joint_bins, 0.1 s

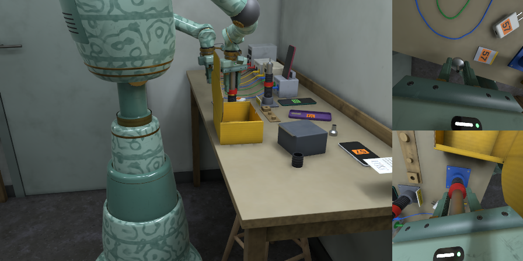R joints 56 10 -93 69 -144 82 136, 416 -31 934, 1 2 -100, -100 8 0, 39. L joints 48 28 -78 68 -145 76 3, 465 202 910, 6 -2 -100, -32 -95 0, 28. Torso joints 551. Base. Camera -441 -1149 1346, 48 79 -39, 85 -53 -3

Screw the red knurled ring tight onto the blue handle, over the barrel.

128 128 128 128 128 128 128 121 128 128 128 129 128 128 128 41 128 128 128 128
